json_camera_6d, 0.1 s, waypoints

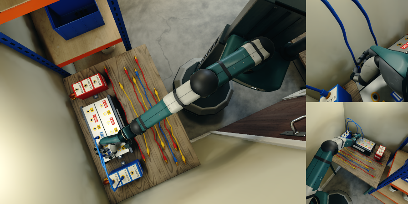R -237 266 874, -30 92 25, -94 -33 7, 4, tips 18 33 106, 18 61 108, 6 43 74. Base. Camera 1032, -1 -12 -99
{"arm": {"position": [-0.237, 0.266, 0.874], "rotation": [-0.147, 0.217, -0.965, -0.942, -0.330, 0.070], "gripper": 0.004, "thumb": [0.018, 0.033, 0.106], "index": [0.018, 0.061, 0.108], "middle": [0.006, 0.043, 0.074]}, "base": [0.000, 0.000, 0.000]}

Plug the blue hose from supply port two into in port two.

{"arm": {"position": [-0.237, 0.267, 0.873], "rotation": [-0.148, 0.216, -0.965, -0.941, -0.332, 0.069], "gripper": 0.001, "thumb": [0.018, 0.037, 0.106], "index": [0.019, 0.055, 0.108], "middle": [0.006, 0.044, 0.074]}, "base": [0.001, 0.000, 0.001]}
